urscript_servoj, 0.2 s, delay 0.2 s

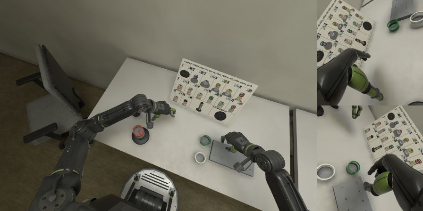R joints 41 67 -43 109 79 -59 -9, 464 -275 151, 0 1 -100, 74 67 0, 11, tips 15 28 124, 15 65 125, 7 44 74, -10 40 66, -22 40 59. L joints 50 31 -51 99 61 -71 -5, 503 68 129, 0 0 -100, -57 82 0, 96, tips 15 12 123, 24 -106 124, 6 -106 125, -9 -40 66, -21 -39 59. Torso joints 460. Base. Camera 224 -10 877, 41 15 -90, 35 -94 0
servoj([0.7100, 1.1612, -0.7494, 1.9049, 1.3869, -1.0296, -0.1630]) # right
rq_move(226) # right
set_thumb([0.015, 0.028, 0.124]) # right
set_index([0.015, 0.065, 0.125]) # right
set_middle([0.007, 0.044, 0.074]) # right
set_ring([-0.010, 0.040, 0.066]) # right
set_little([-0.022, 0.040, 0.059]) # right
servoj([0.8681, 0.5471, -0.8905, 1.7260, 1.0597, -1.2325, -0.0867]) # left
rq_move(0) # left
set_thumb([0.015, 0.012, 0.123]) # left
set_index([0.024, -0.106, 0.124]) # left
set_middle([0.006, -0.106, 0.125]) # left
set_ring([-0.009, -0.040, 0.066]) # left
set_little([-0.021, -0.039, 0.059]) # left
set_torso([0.460])
set_base([0.000, 0.000, 0.0000])

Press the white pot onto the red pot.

servoj([0.7097, 1.1616, -0.7492, 1.9063, 1.3866, -1.0292, -0.1619]) # right
rq_move(227) # right
set_index([0.015, 0.066, 0.125]) # right
set_little([-0.021, 0.039, 0.059]) # right
servoj([0.8966, 0.3189, -0.9966, 1.6431, 0.9610, -1.2313, -0.0556]) # left
set_thumb([0.015, 0.013, 0.123]) # left
set_middle([0.006, -0.107, 0.125]) # left
set_base([0.000, 0.000, -0.0003])
